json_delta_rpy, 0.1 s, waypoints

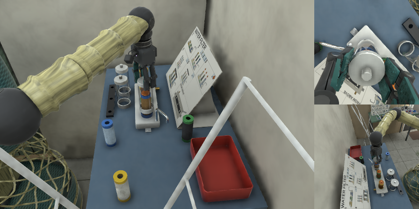R 736 64 202, 0 1 -100, -64 77 1, 56. Camera 870 -713 721, -9 77 -63, 100 9 -3

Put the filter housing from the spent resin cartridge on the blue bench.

{"arm": {"position": {"x": -0.8, "y": 0.1, "z": 27.8}, "rotation": {"roll": -0.5, "pitch": 0.0, "yaw": -25.0}, "grip": 0.38}}
